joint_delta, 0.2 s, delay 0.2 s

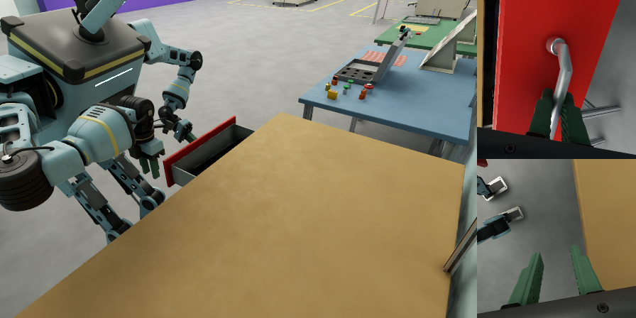R joints 110 43 -84 131 84 -94 10, 373 -152 886, 1 0 -100, 98 -21 1, 34. L joints 52 72 -110 132 -63 -68 25, 280 276 708, 86 -19 -48, -47 11 -88, 12. Torso joints 384. Base. Camera 895 -702 1438, -32 75 -58, 92 38 -1

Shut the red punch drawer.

R499499499498500500499500 L617443551452664573448489 B500500500
